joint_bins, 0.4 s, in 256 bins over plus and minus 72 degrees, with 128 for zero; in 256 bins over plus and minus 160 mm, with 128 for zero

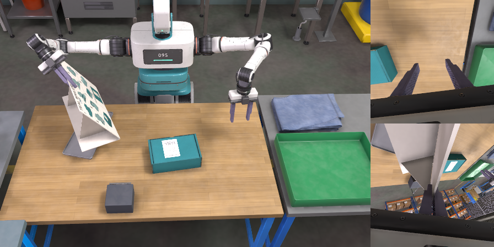R joints 124 99 -84 98 -52 94 3, 374 -424 353, 48 60 -64, -33 80 50, 3. L joints 133 63 -124 99 -75 88 39, 465 373 202, 10 1 -99, -13 99 0, 70. Torso joints 317. Base. Camera 1663 7 1491, -67 5 -74, 5 100 2

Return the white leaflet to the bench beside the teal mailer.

119 111 126 138 142 116 123 7 128 128 128 128 128 128 128 140 128 128 128 128
